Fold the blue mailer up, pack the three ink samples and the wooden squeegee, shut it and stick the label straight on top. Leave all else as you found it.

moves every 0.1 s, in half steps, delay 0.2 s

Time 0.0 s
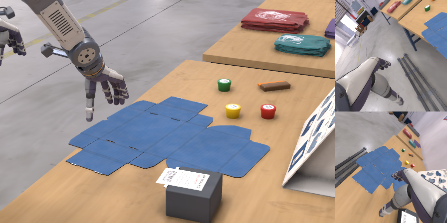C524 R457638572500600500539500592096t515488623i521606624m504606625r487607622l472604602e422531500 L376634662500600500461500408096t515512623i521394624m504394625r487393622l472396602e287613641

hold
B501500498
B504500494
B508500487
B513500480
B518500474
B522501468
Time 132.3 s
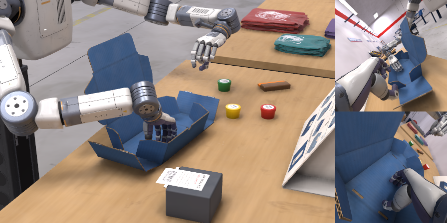C524 R489686613501600500535499593058t516509624i521582625m504583625r487584622l472585609e404645576 L523649679474587457544550574046t518490621i518407624m505452601r490462586l480464571e490624768

Lt498511498i502496498m499466505l493441511
Li502496499m499485500r500482499l498469496
Lr500493498l500489495
Lt499493501i501505501m499505500r500502499l500504502
L507508495t500483501i500515501m500511499r500511500l500512503
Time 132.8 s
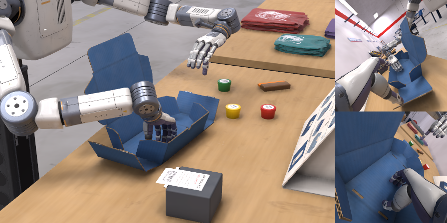C524 R489686613501600500535499593058t516509624i521582625m504583625r487584622l472585609e404645576 L523649679474587457544550574096t515512623i521394624m504394626r487395622l472401605e490624768

L508514497t500484501i500512501m500511500r500512500l500510504
L508522501t500487500i500508499m500512500r500512500l500510501
L509528507t500486500i500508499m500512500r500511500l500513500
L511536511t500486500i500510500m500512500r500512500
L514544512498500500500t500487500i500511500m500512500r500512500l500512500
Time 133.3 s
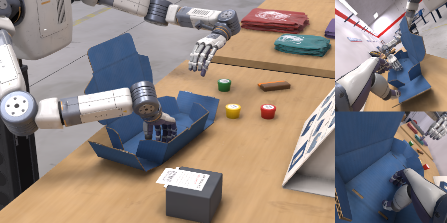C524 R489686613501600500535499593058t516509624i521582625m504583625r487584622l472585609e404645576 L523652680474587457544550574064t515491624i521411626m504412625r488412622l472418609e489626768

L512550515t500490500i500512500m500512500r500512500l500506500
L512554515t500492500i500512500m500512500r500512500l500505500
L510550511500500502500t500498500i500508500m500505500r500505500
L509546505t500498500i500506500m500505500r500505500
L506540499t500498499i500503499m500501499
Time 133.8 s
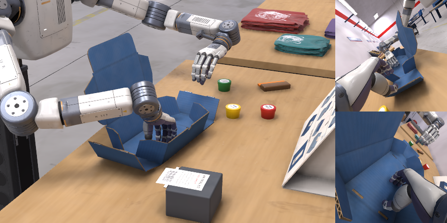C524 R489686613501600500535499593058t516509624i521582625m504583625r487584622l472585609e404645576 L525663685474586456544551574031t515475624i521429626m504429625r488429622l472430609e487630768

L503536496t501489497i500506498m500503499
L501532490t500498500i500502500m500501500e499504496
L500528486t500493499i500505500m500502500
L500526484t499505502i500498501m500501501
L498526484
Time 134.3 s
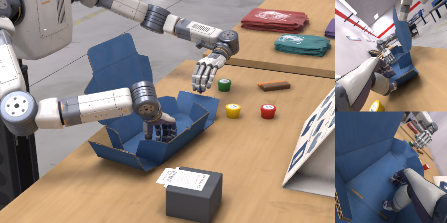C524 R489686613501600500535499593058t516509624i521582625m504583625r487584622l472585609e404645576 L524671684473586456544551574021t516470623i521435625m504432625r488432622l472430609e487632767

L498528484
L500526484t500502500
L500524486
L500522486
L500520488
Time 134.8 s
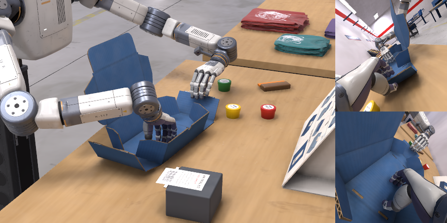C524 R489686613501600500536499593058t516509624i521582625m504583625r487584622l472585609e404645576 L522676681473586456544551573026t515474624i521433625m504432626r488432622l472430609e486634764

L503518490
L503514492
L503510492t500495500i500505500m500505500r500505500l500505500
hold
L505506495t500495500i500505500m500506500r500506500l501505500
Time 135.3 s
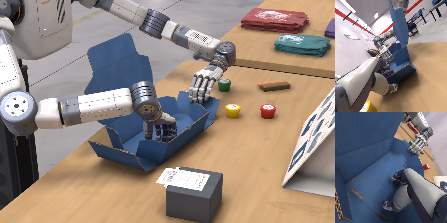C524 R489686613501600500535499593058t516509624i521582625m504583625r487584622l472585609e404645576 L522679680473586456544551574024t515473624i521434625m504434626r488433622l472432609e486636763

Lt500496500i500505500m500506500r500506500l501505500
Lt500496500i500505500m500506500r500506500l500505500
Lt500496500i500506500m500506500r500506500l500505500
Lt500496500i500506500m500506500r500506500l500505500
Lt500496500i500506500m500506500r500506500l500505500
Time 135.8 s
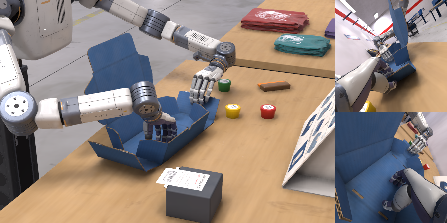C524 R489686613501600500535499593058t516509624i521582625m504583625r487584622l472585609e404645576 L522679680473586456544551574008t515466624i521442626m504443626r488443622l472440609e486636763

Lt500496500i500506500l500505500
Lt500499500i500503499m500501499r500504500l500505500
Lt501490497i499505498m500503498r500505499l500506500
Lt502479491i499509495m500505496
L505504495t503471486i499513493m500507496r501505498
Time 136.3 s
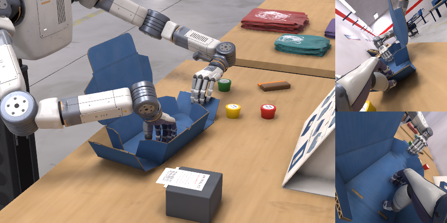C524 R489686613501600500535499593058t516509624i521582625m504583625r487584622l472585609e404645576 L522679680473586456544551573000t515463625i521448625m504448625r487449622l472448609e486636763

L501494490508500497500i499513494r501506497
L498480482519500489500m501507497l501502499
L490462471532498482500t503473488
L485450462539498477500
L480446452545498476500e533438492
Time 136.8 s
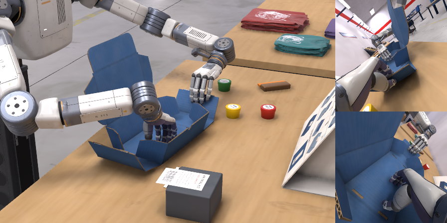C524 R489686613501600500535499593058t516509624i521582625m504583625r487584622l472585609e404645576 L520675678480592466548539579000t515462624i521449625m504449625r487450622l472451609e487632765

L477450447547500478500e538436469
L474458439548500484500e541440442
L473466435549498491500
L473474433550496495500
L473484431548496496500i499511495m500505498
